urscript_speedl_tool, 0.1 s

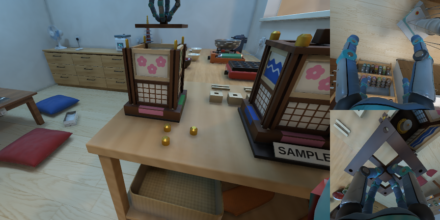R -2 -19 554, 0 100 1, -97 0 25, 15, tips 0 -13 122, 15 0 122, 0 16 122, -14 0 123. L -479 -103 -158, 0 100 0, 76 0 65, 126, tips 0 73 123, 73 0 123, 0 -73 123, -73 0 123. Base. Head -41 30. Camera 229, 0 50 87, 100 0 0

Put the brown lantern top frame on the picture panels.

speedl(in_tool([0.238, -0.026, -0.026, 0.00, 0.00, 0.00]), a=5) # right
rq_move(253) # right
set_thumb([0.000, 0.000, 0.000]) # right
set_index([0.000, 0.000, 0.000]) # right
set_middle([0.000, 0.000, 0.000]) # right
set_ring([0.000, 0.000, 0.000]) # right
speedl(in_tool([0.000, 0.000, 0.000, 0.00, 0.00, 0.00]), a=5) # left
rq_move(0) # left
set_thumb([0.000, 0.000, 0.000]) # left
set_index([0.000, 0.000, 0.000]) # left
set_middle([0.000, 0.000, 0.000]) # left
set_ring([0.000, 0.000, 0.000]) # left
set_base([0.000, 0.000, 0.00])
set_head([0.00, 0.00])
